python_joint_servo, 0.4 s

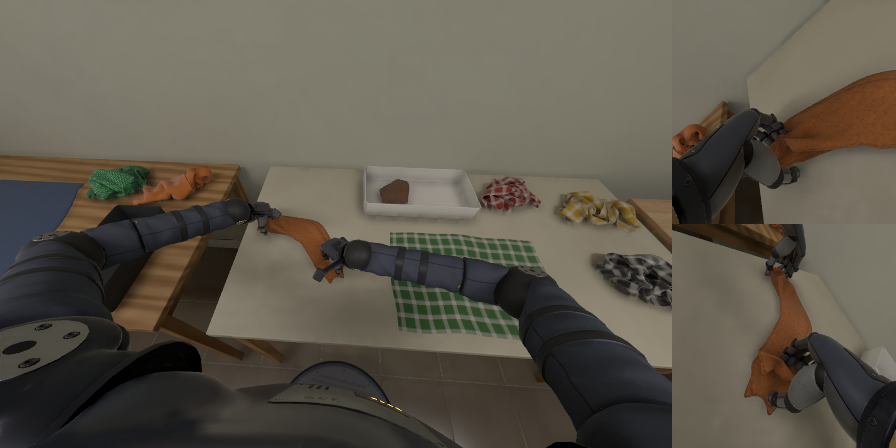R joints 56 13 -95 91 28 -52 51, 459 100 820, 0 0 -100, 72 69 0, 50, tips 15 14 125, 21 79 125, 4 79 125, -13 79 122, -28 81 110. L joints 46 59 -75 89 32 -43 62, 565 368 818, 0 0 -100, -99 -16 0, 52, tips 15 -14 125, 21 -82 125, 4 -82 125, -13 -80 122, -27 -82 109. Torso joints 767. Base. Head 12 52. Camera 123 16 1471, 60 13 -79, 21 -98 0
right.servo_j([0.974, 0.233, -1.652, 1.593, 0.480, -0.915, 0.887])
right.gripper.move(0.050)
right.move_thumb(0.015, 0.014, 0.125)
right.move_index(0.021, 0.079, 0.125)
right.move_middle(0.004, 0.079, 0.125)
right.move_ring(-0.013, 0.079, 0.122)
right.move_little(-0.028, 0.081, 0.110)
left.servo_j([0.805, 1.024, -1.302, 1.547, 0.564, -0.756, 1.079])
left.gripper.move(0.052)
left.move_thumb(0.015, -0.014, 0.125)
left.move_index(0.021, -0.082, 0.125)
left.move_middle(0.004, -0.082, 0.125)
left.move_ring(-0.013, -0.080, 0.122)
left.move_little(-0.027, -0.082, 0.109)
torso.move(0.767)
base.move(0.000, 0.000, 0.000)
head.move(0.209, 0.907)

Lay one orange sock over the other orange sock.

right.servo_j([0.995, 0.240, -1.638, 1.626, 0.503, -0.945, 0.883])
right.move_index(0.021, 0.080, 0.125)
right.move_little(-0.027, 0.082, 0.110)
left.servo_j([0.822, 1.043, -1.295, 1.579, 0.591, -0.781, 1.063])
left.gripper.move(0.051)
left.move_index(0.021, -0.080, 0.125)
left.move_middle(0.004, -0.080, 0.125)
head.move(0.207, 0.908)
